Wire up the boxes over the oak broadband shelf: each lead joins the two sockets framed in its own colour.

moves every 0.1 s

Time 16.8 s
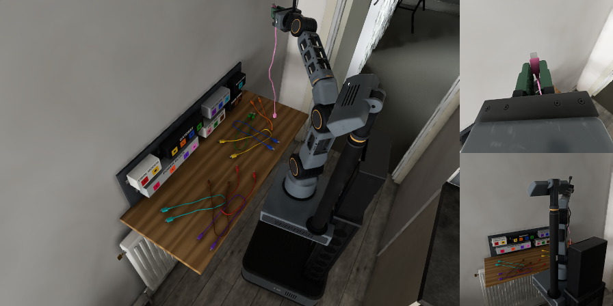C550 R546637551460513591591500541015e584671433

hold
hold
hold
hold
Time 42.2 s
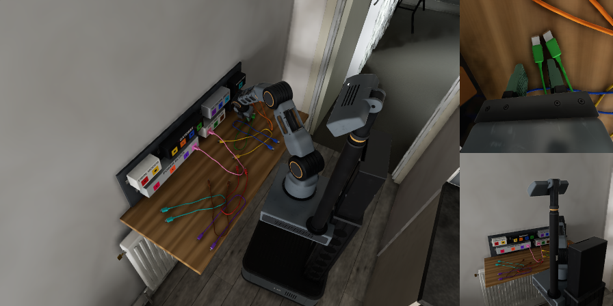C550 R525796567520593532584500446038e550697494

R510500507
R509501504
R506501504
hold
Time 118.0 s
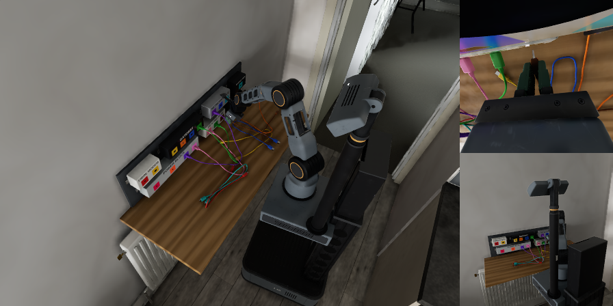C550 R499781544464591523554500584011e556683478

R496500503
R496500503
R496500502
R496500502
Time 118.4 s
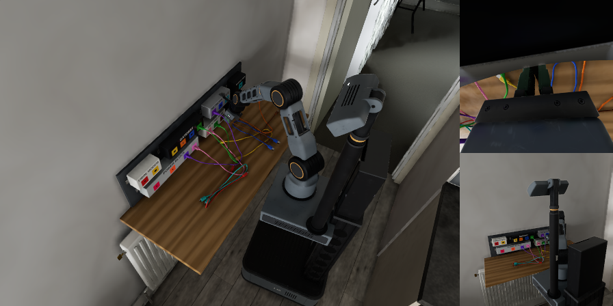C550 R497781545464591523554500584011e555684479

R496500503
R494500504
R493500504501500501500
R492500505
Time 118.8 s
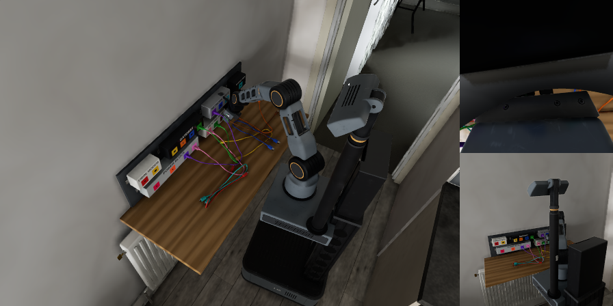C550 R496781546464591523554500584011e554684480

R492500505
R490500506
R489500506501500502500
hold
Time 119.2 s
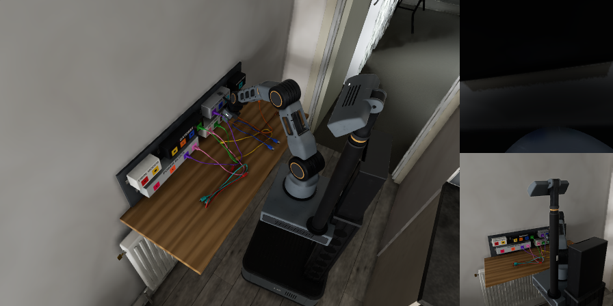C550 R495781547464591522554500584011e553685481

hold
R495500503
R497500502501500501500
R500500500501500500500
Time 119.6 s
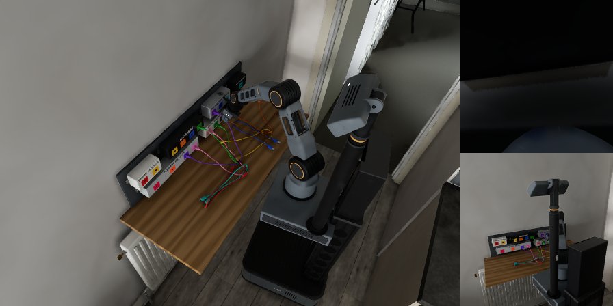C550 R495781547464591522554500584011e553685481

R502500499
R502500499500500500500
hold
R502500499
hold
R500500500500500500500
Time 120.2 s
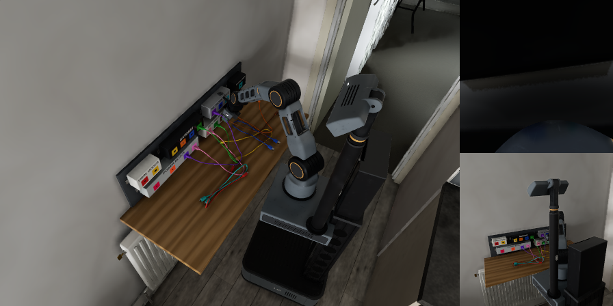C550 R495781547464591523554500584011e554685480

hold
hold
hold
R501500500500500500513
hold
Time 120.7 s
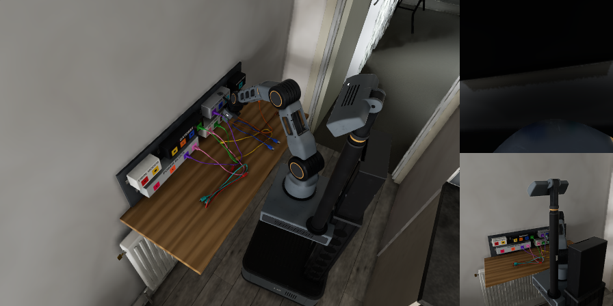C550 R495781547464591523554500584011e554685480

hold
hold
hold
hold
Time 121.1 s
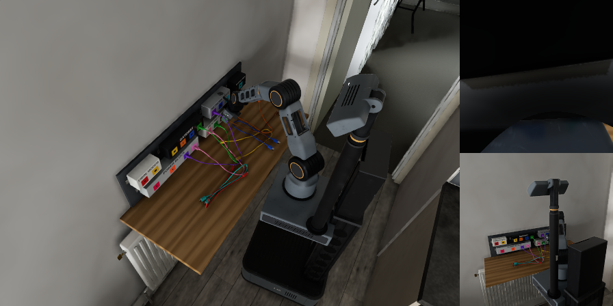C550 R495781547464591523554500584024e554685480

R500499499500500500505
R503492498
R507483496
R515472494
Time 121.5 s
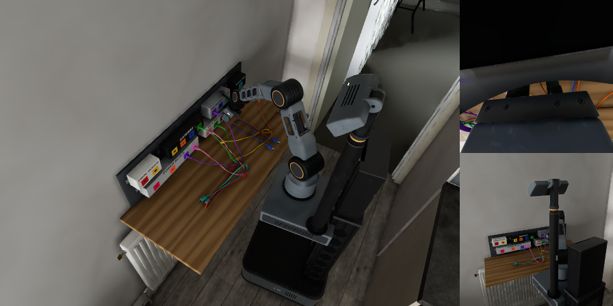C550 R497777546464590523554500584029e555683478

R522466494500501499500
R527473499500507499500
R528488506499514500500
R527500512499518500500
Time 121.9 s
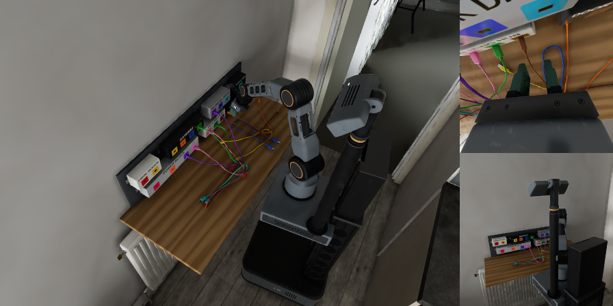C550 R508768546468591527564500577029e563678472

R526505513500519500500
R525506513500519500500
R525507512500519500500
R525507513500520500500
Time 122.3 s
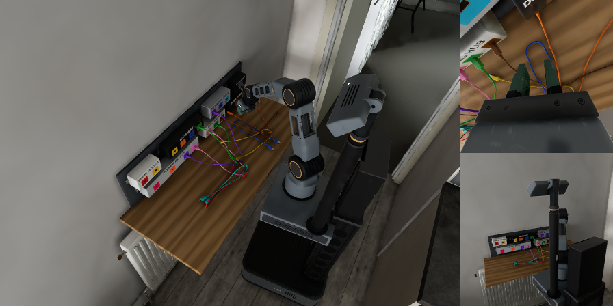C550 R519770551476591534583501556029e565677472

R524507513500520499500
R524507513500519499500
R525507513501519500500
R526507512501520500500
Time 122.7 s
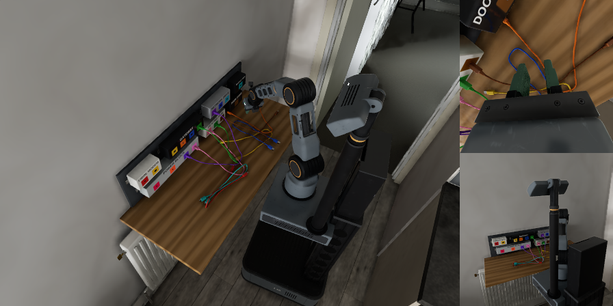C550 R529773557486591540595500532029e566678474

R525506512500520500500
R524506512500520500500
R525506512500520500500
R525507511500519500500
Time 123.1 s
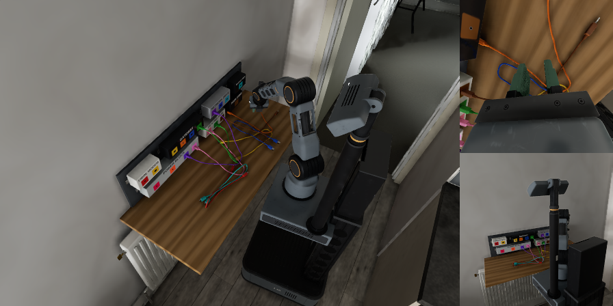C550 R539776562498591542600500504029e566679477

R525507512500519500500
R525506512500519500500
R525506512500520499500
R525507511500520499500
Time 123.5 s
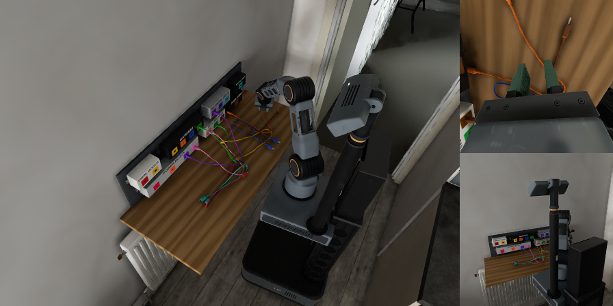C550 R549779566510591541597500476029e567681482

R524506511501519500500
R525506510501519500500
R524506510500519500500
R523507510500518500500
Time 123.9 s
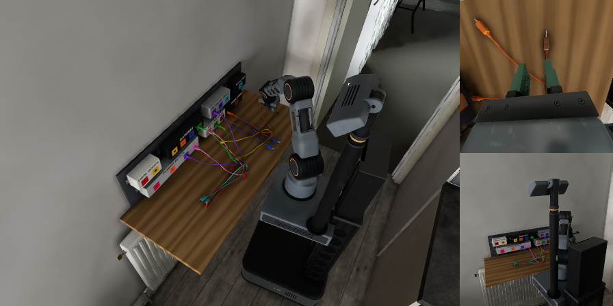C550 R560781571521591537587500451029e568684486

R521506510500516500500
R518505507500513500500
R514505505500509500500
R508503503
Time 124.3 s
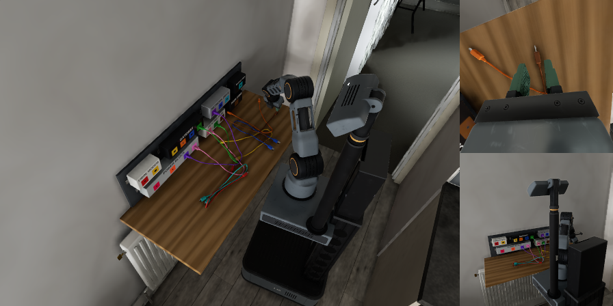C550 R567784574526591533578500437029e569687491

R503501501
R500500500500500500500
hold
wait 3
R500506501500498500494
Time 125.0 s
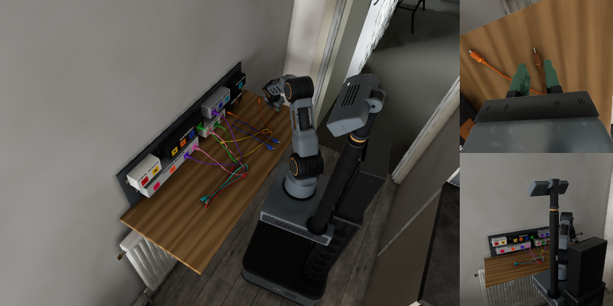C550 R567784574526591533577500437029e569687491

R500511501499496500500
R500516501499496500500
R500517502499496501500
R501517501
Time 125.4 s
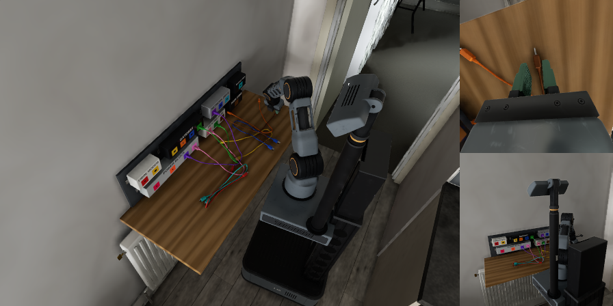C550 R567791574524591533581500442023e569689494

R501516501500498500500
R500513500
R499511500
R500508500
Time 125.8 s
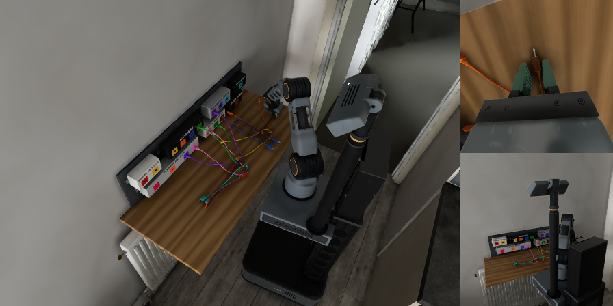C550 R567796574524591533582500442023e569692497

R500506500
hold
hold
R500501500500500500477
hold
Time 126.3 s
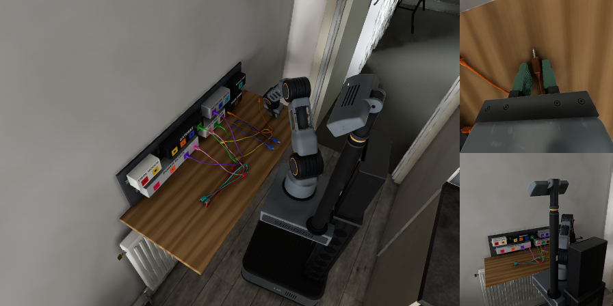C550 R567797574524591533582500442022e569692497

hold
hold
hold
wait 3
R500492500
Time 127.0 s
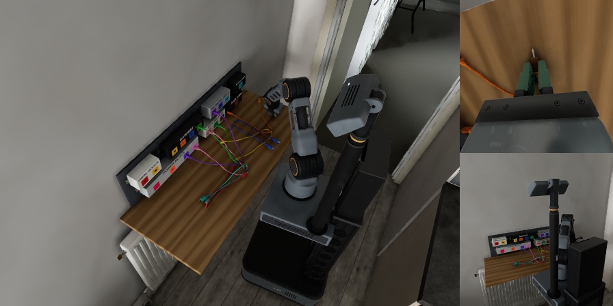C550 R567797574524591533582500442011e569692497

R500482500500499500500
R499476500500494500500
R498477501500488500500
R495480501500483500500
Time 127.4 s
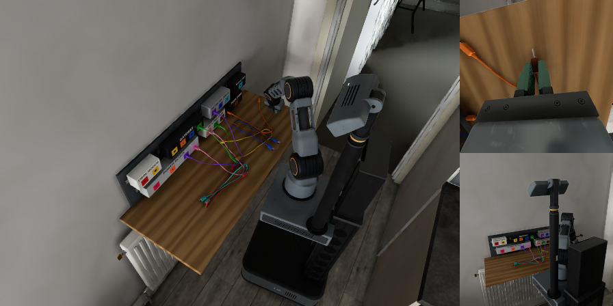C550 R567788574521591535586500450011e570688493

R493483501500482500500
R488488500500481500500
R484492501500481500500
R481496501500481500500
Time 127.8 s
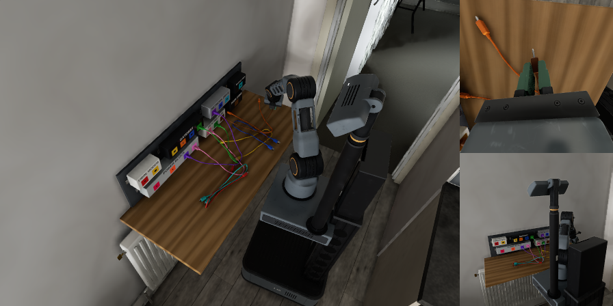C550 R562783575511591540597500474011e571685489

R480497501500481500500
R480498501501482500500
R480498501501482500500
R480498500500481500500
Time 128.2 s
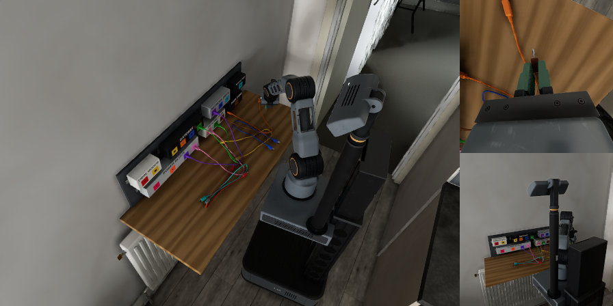C550 R554782575500591542600500500011e570685488

R480498500500480500500
R480498500500481500500
R480499500500481500500
R481499499500481501500
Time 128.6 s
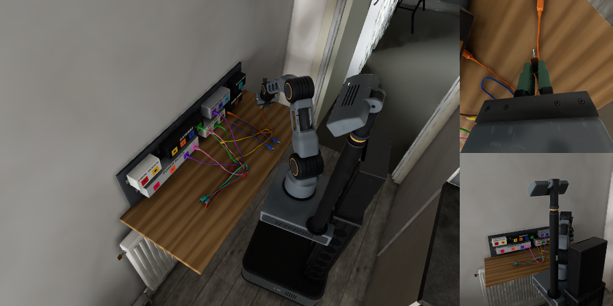C550 R546781575489591540596499527011e569685489

R481499499500481501500
R480498500501481500500
R480498500501481500500
R481498499500481500500
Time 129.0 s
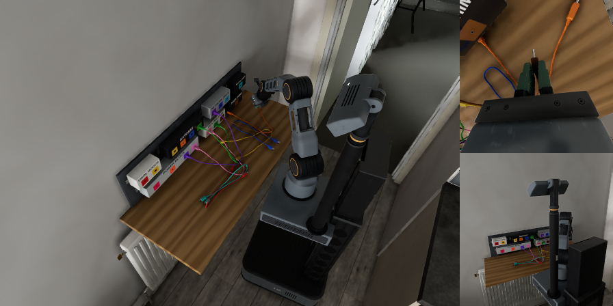C550 R538781575478590537585500552011e568686490

R481498499500481500500
R481498500500481500500
R481498501500481501500
R483498502500483501500
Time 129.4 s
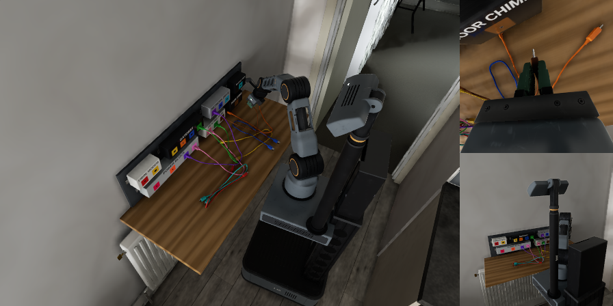C550 R530780575469590529568500573011e566688492

R485499502500485500500
R487499503501488500500
R490498504501492500500
R495499502500496500500
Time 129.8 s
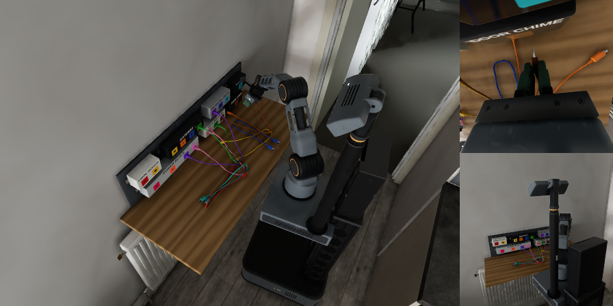C550 R524779576464590524555499584011e564691494

hold
hold
hold
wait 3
R496501499
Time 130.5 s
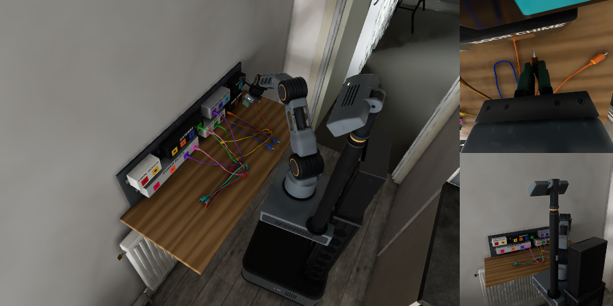C550 R524779576464590523554500584011e564691495

R493502498
R491503497
R491502498
R491502499
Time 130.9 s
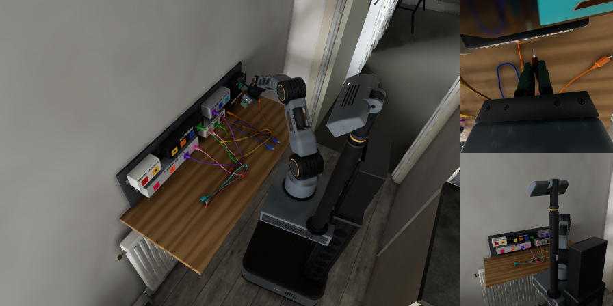C550 R521780576464590523554500584011e563692495

R493501501
R495501502
R496500502
R496500502
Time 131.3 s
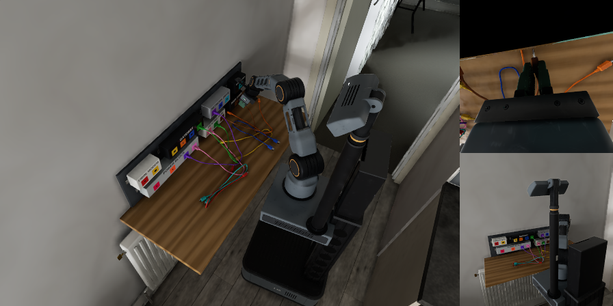C550 R518781576464590523554500584011e562693495

R496499502
R496500503500500501500
R495500503
R494500504
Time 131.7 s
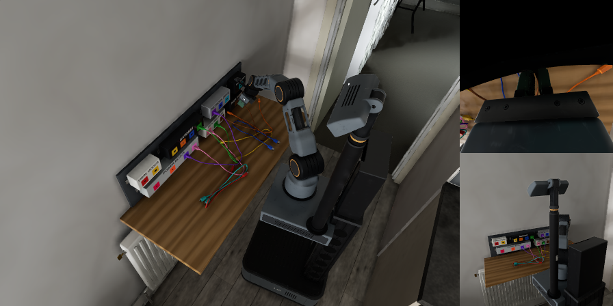C550 R517781577463590523554500584011e561694496

R492500505501500501500
R492500505
R491500505
R489500506
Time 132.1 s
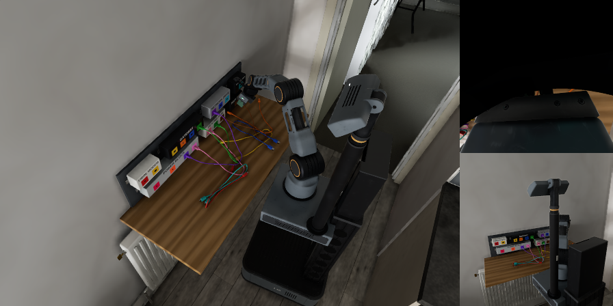C550 R516781577464590522554501584011e560694497

R488500506502500502500
hold
hold
R493500503
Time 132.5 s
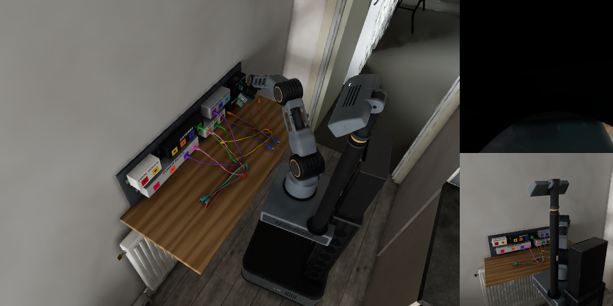C550 R515781578464590523554500584011e560695497

R496500502501500501500
R499500500
R501500499500500500500
R501500499
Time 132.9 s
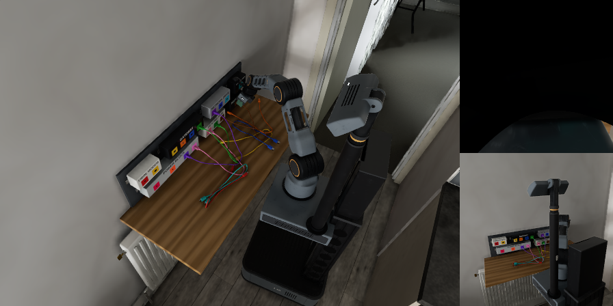C550 R515781578464590523554500584011e560694497

R501500499
R501500499
hold
R501500499500500500513
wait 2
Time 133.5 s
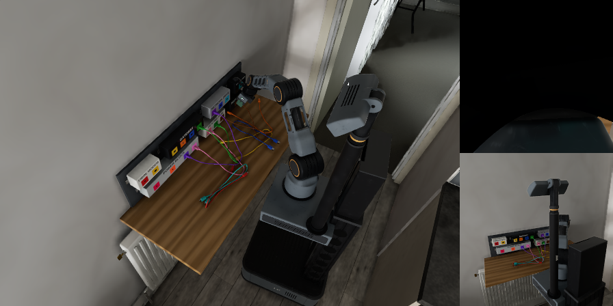C550 R515781578464590523554500584017e560694497

hold
R501499499500500500505
R506494495
R512487490500501500500
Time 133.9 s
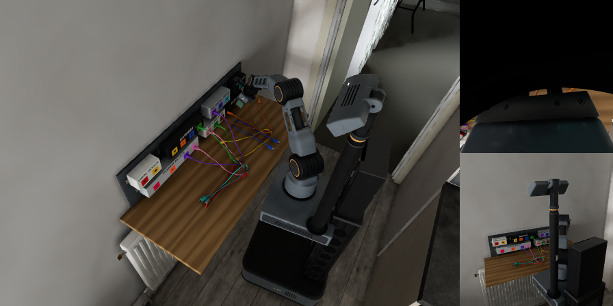C550 R517780577464590523554500584029e561693496

R514483480500506500500
R510483471500512500500
R505484464500517500500
R502486461499519500500
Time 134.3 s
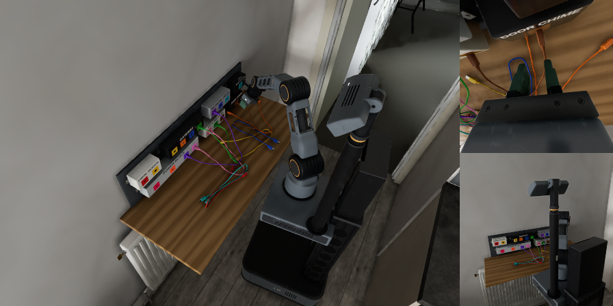C550 R521773566468590529566500575029e564684484

R500489460499520500500
R499492460500520500500
R499494460500520500500
R499496460499520500500
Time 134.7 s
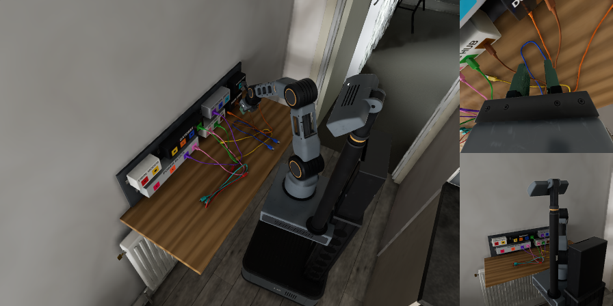C550 R521769550477590537584500554029e567676469

R499498460499521500500
R499500460500521500500
R499501459500521500500
R499501459500520500500
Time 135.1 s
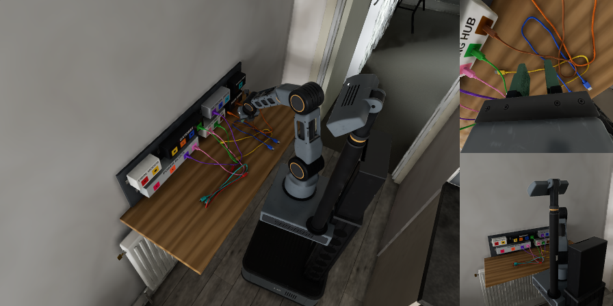C550 R520768535487590541595500531029e569673458

R499502459500520500500
R499503458499521500500
R499504458499521501500
R499505459499521501500
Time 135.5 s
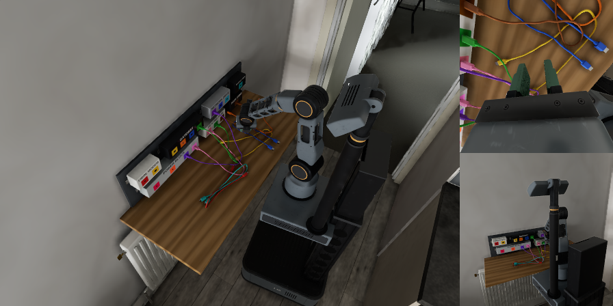C550 R520769515500590543600500500029e572671451

R499507458500520500500
R498507458499520500500
R498509458499520500500
R498510459499521501500
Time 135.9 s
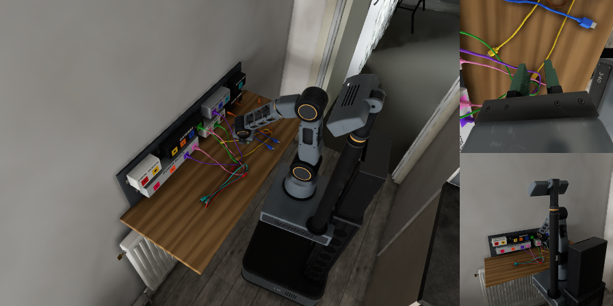C550 R519772498512590541596500472029e571671449

R499513459499521501500
R498514459499521500500
R498516459499520500500
R498517460499520500500
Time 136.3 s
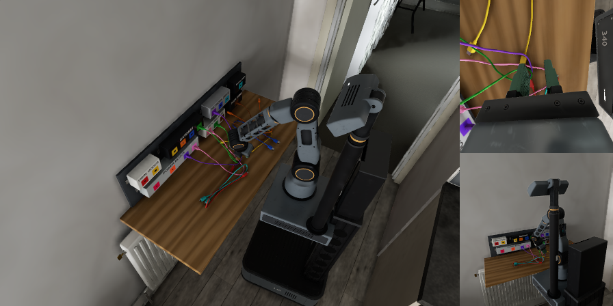C550 R519777481523590537584500445029e566672448

R499517463499519500500
R499514466499517501500
R499510472499513501500
R500507479499508500500
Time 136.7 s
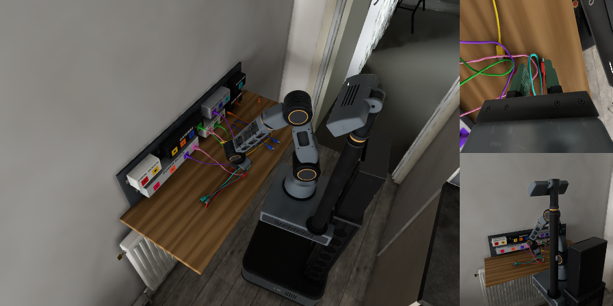C550 R519783467531590530569501428029e559674446

R499504489499504500500
hold
hold
R500500500
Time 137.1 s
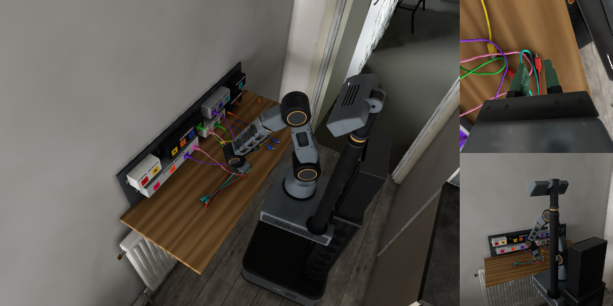C550 R519784464532590529566500425029e558674446

hold
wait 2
R499503500501501498494
R498506499503501496500
R497511498505501494500
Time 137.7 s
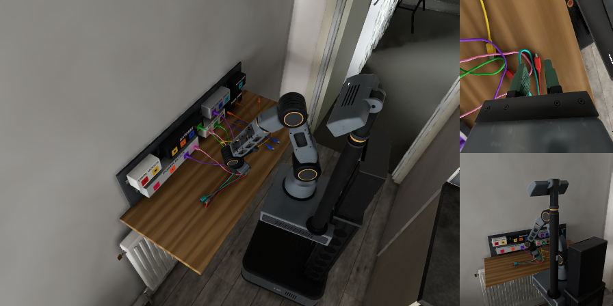C550 R518786464535588531566500425029e555675446

R498514498506502494500
R498516499504501495500
R499517500502501497500
R500515500
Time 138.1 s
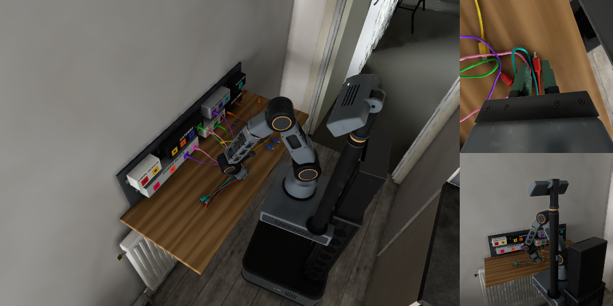C550 R518792463542584534564500423023e545679445

R501513500
R500509500500500500500
R501506501
R500504501500500500477
hold
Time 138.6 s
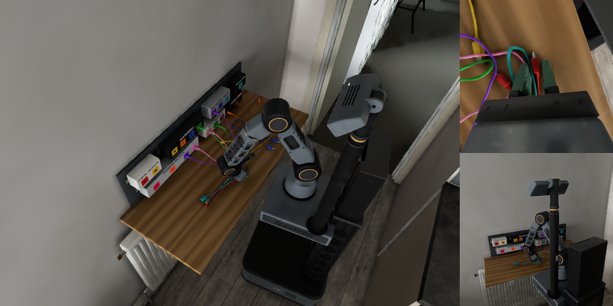C550 R518795463542584535564500423023e542681445

hold
hold
hold
hold
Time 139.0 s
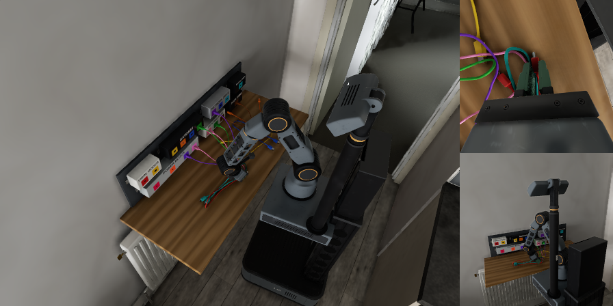C550 R517795464541584535564501423011e542681445

hold
hold
hold
R503493499499499499500
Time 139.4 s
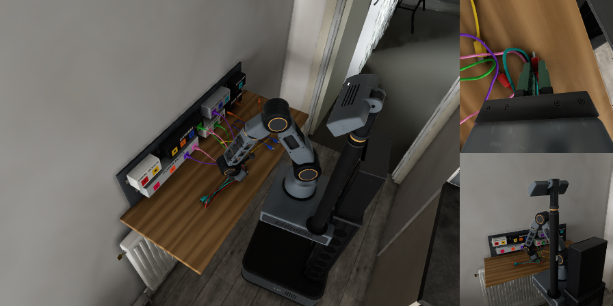C550 R517795464541584535564501423011e542681445

R503480499499498499500
R500464499499492500500
R498452499499486501500
R497446499499482501500
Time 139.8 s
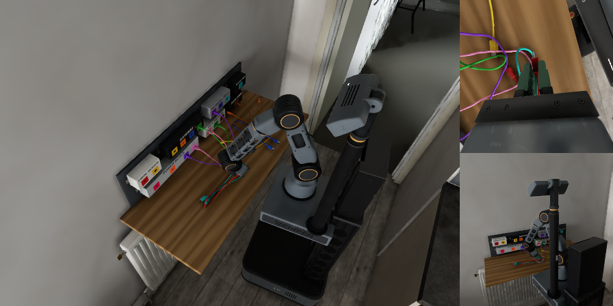C550 R517782463537585538572500431011e554675444

R497443499500481500500
R495442498500481500500
R495442497499480500500
R495442497498480500500
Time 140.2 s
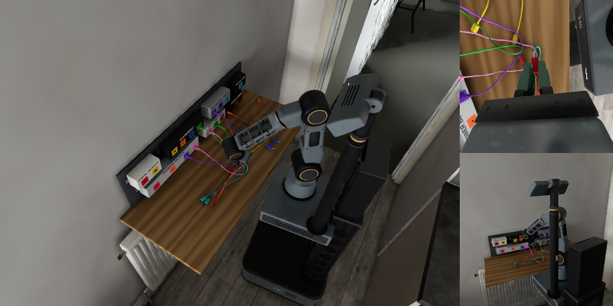C550 R515758462524586546588500453011e575671444

R495443497499480500500
R495444497501481500500
R495446497503481499500
R495450498507483499500
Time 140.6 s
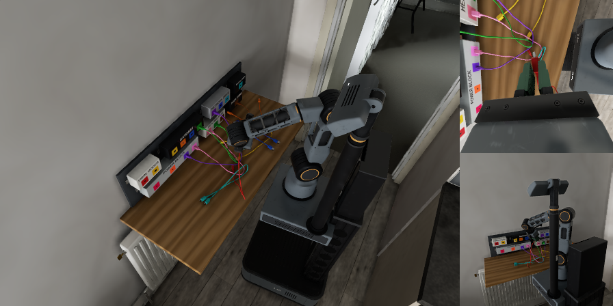C550 R513736461511585551598500479011e589671445

R495455499510483499500
R495457499512484499500
R496457499513484499500
R496457499513485500500
